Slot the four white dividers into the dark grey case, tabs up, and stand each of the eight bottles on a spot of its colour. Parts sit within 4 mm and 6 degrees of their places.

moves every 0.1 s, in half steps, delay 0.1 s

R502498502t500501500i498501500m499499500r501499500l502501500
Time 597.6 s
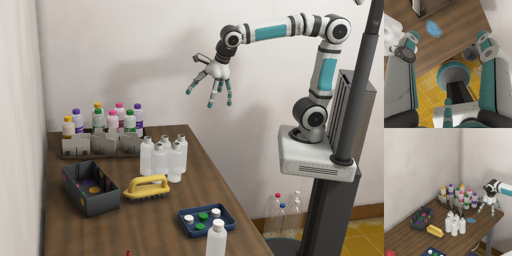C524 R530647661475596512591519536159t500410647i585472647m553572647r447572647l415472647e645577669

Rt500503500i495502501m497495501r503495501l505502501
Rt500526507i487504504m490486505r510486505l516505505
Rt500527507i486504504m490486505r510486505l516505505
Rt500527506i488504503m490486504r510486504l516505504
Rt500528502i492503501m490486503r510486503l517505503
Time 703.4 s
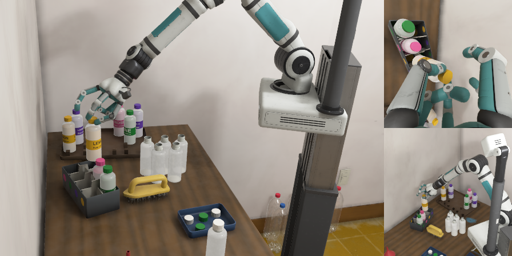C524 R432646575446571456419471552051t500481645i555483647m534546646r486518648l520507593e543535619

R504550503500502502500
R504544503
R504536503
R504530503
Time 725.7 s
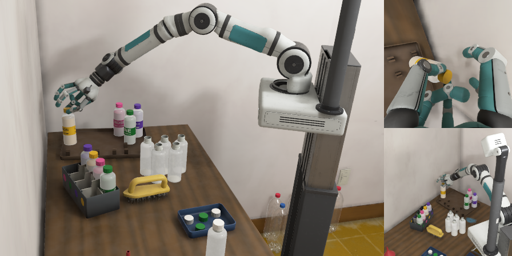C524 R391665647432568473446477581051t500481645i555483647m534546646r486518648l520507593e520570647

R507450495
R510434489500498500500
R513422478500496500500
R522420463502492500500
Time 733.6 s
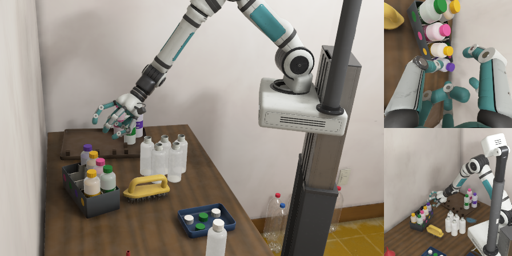C524 R443662600442570459424471558060t500472647i555483647m534546646r484523647l520506593e540537627

R515496603501520496500
R515496605501518496500
R515498605501518496500
R513498605501520496500
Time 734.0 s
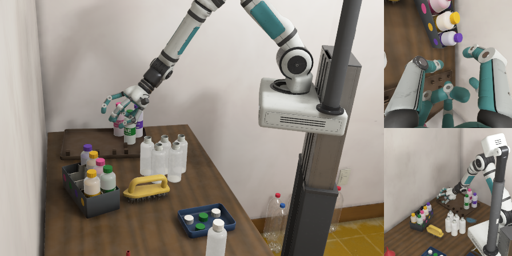C524 R446662620439572466431473567060t500472647i555483647m534546646r484523647l520506593e543534636

R513498605501520496500
R513496605501518496500
R515498605500518498500
R515498605498520498500
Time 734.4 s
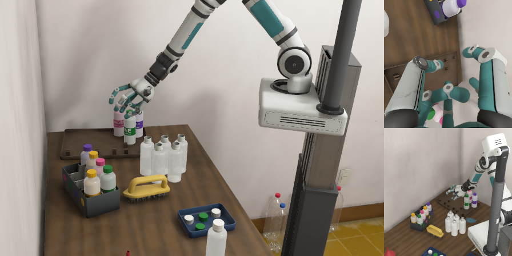C524 R448662643437573475441475577060t500472647i555483647m534546646r484523647l520506593e546533645

R513498603499520496500
R513496603501518496500
R513498605501518496500
R513498605498520498500
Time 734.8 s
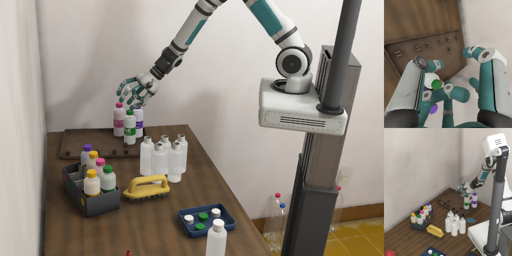C524 R451661666436575483451478584060t500472647i555483647m534546646r484523647l520506593e548533653

R513500603498520498500
R514500597499518496500
R513508581500516498500
R509516562500512498500
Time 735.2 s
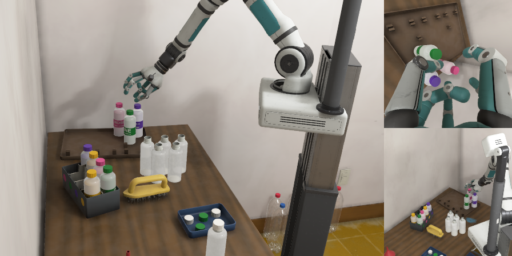C524 R454662686436576490463480590060t500472647i555483647m534546646r484523647l520506593e550535661

R505520537
R502516516500504500500
R504510503
R504502499
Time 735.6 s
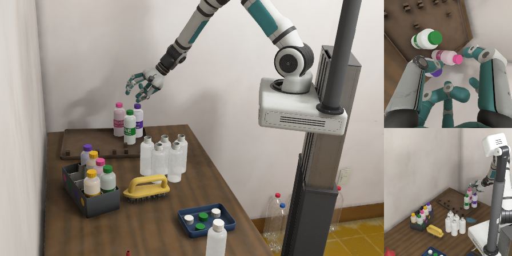C524 R455666692436576492466480592060t500472647i555483647m534546646r484523647l520506593e548538664

hold
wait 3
R500498498
hold
R502498498
